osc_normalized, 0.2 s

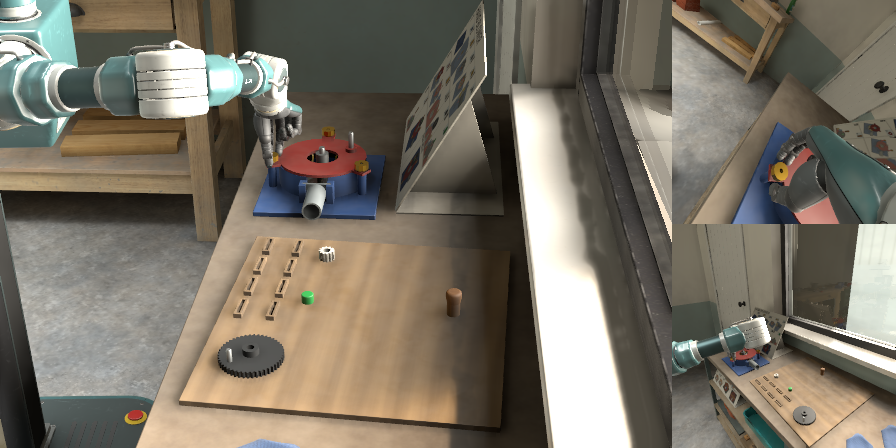R 456 75 75, -1 1 -100, 14 99 1, 33, tips 15 23 125, 24 71 125, 7 71 125, -10 40 66, -21 39 59. Base. Camera 619 -1741 906, -2 88 -47, 100 1 -3

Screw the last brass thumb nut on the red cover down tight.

[0.001, 0.002, 0.001, 0.008, -0.003, 0.481, 0.30, 0.000, 0.000, 0.000, 0.000, 0.000, 0.000, 0.000, 0.000, 0.000, 0.000, 0.000, 0.000, 0.000, 0.000, 0.000, 0.000, 0.000, 0.000]
